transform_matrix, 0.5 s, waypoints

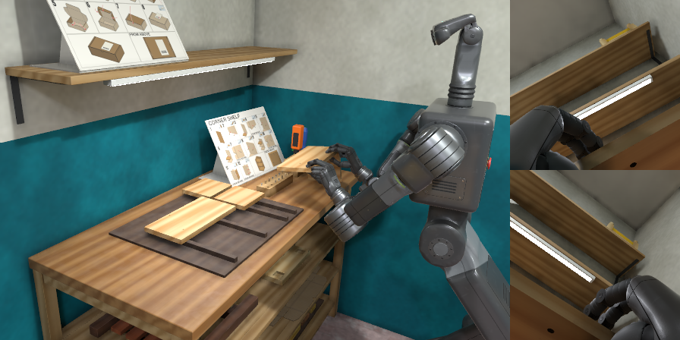R 466 -363 157, 100 5 -1, 1 2 100, 9, tips 15 35 123, 28 59 124, 6 59 124, -10 43 55, -22 42 51. L 469 -170 150, 97 -23 -1, -1 -2 -100, 9, tips 15 -35 122, 24 -60 124, 6 -59 125, -10 -43 56, -22 -42 51. Base. Camera -77 1287 689, 44 -83 -34, -88 -48 3
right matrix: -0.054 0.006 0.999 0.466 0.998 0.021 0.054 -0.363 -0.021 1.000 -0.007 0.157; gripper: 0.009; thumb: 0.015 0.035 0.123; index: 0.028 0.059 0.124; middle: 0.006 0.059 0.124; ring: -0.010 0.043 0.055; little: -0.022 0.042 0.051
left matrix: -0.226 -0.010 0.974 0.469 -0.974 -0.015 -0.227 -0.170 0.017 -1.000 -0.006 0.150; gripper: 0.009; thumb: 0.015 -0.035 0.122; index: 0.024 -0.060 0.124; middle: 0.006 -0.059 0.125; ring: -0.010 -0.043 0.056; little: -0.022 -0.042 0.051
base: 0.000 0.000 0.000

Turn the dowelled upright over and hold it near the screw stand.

right matrix: -0.054 -0.008 0.998 0.452 0.998 0.028 0.054 -0.363 -0.028 1.000 0.007 0.140; gripper: 0.000; thumb: 0.023 0.082 0.092; index: 0.020 0.040 0.114; middle: 0.004 0.032 0.107; ring: -0.010 0.044 0.055; little: -0.021 0.041 0.051
left matrix: -0.228 0.013 0.974 0.455 -0.974 -0.022 -0.228 -0.171 0.018 -1.000 0.018 0.138; gripper: 0.000; thumb: 0.024 -0.083 0.088; index: 0.021 -0.045 0.118; middle: 0.005 -0.032 0.108; little: -0.021 -0.042 0.051
